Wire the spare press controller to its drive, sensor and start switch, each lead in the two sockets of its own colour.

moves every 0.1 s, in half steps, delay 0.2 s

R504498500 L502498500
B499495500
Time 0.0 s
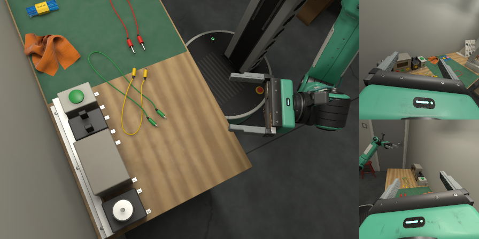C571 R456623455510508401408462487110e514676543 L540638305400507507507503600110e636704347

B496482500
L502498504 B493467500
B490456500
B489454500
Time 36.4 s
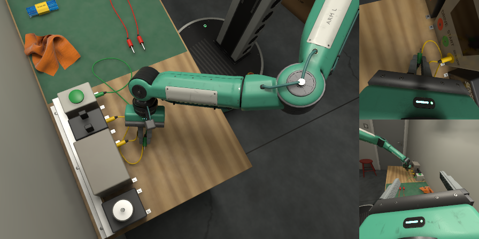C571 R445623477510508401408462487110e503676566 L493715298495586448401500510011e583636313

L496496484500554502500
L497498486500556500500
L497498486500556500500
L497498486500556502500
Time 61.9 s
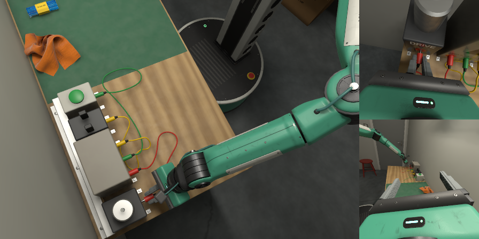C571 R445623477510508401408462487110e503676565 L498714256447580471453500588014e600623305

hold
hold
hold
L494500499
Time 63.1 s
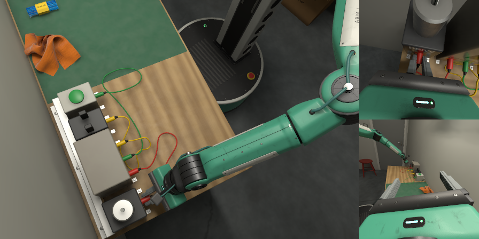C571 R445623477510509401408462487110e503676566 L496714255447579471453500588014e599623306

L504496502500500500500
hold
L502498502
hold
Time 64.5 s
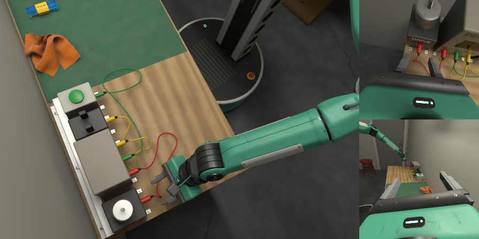C571 R445623477510508401408462487110e503676565 L506702261446579471453500588051e612612303

L536446518
L528458515
L515476508
Le498492500
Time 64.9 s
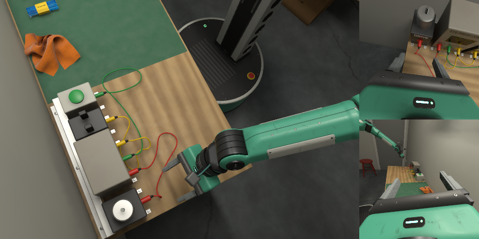C571 R445623477510508401408462487110e503676565 L514689265446579471453500588077e625606303

hold
hold
L502498502
hold
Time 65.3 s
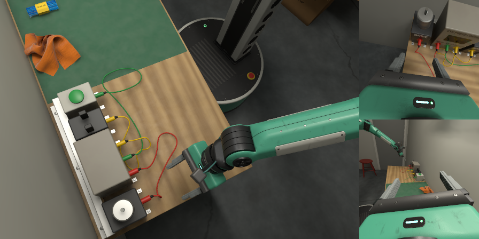C571 R445623477510509401408462487110e503676566 L516686266446579471453500588077e628604303

hold
hold
hold
L502498502
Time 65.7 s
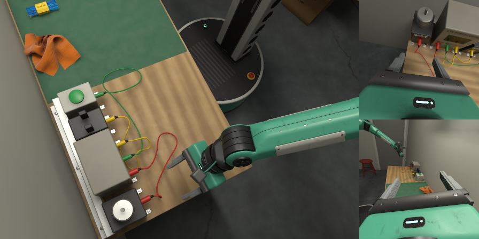C571 R445623477510509401408462487110e503676566 L516686266446579471453500588077e628604303

hold
hold
hold
hold
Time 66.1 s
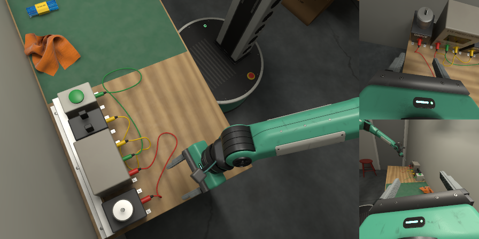C571 R445623477510509401408462487110e503676566 L516686266446579471453500588077e628604303

hold
hold
hold
hold
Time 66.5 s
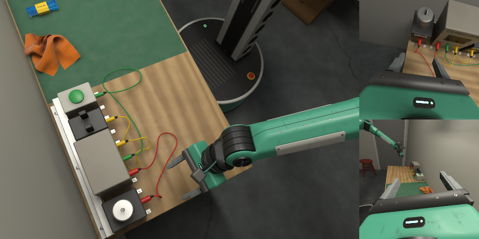C571 R445623477510509401408462487110e503676566 L516686266446579471453500588077e628604303

done
